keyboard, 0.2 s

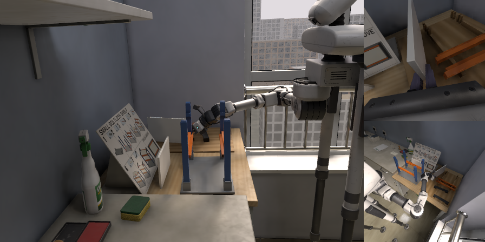R -7 505 1450, -75 59 29, 36 0 93, 8. Base. Camera 579, -1 28 96, 100 5 0

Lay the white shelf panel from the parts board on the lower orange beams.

> r18 x8
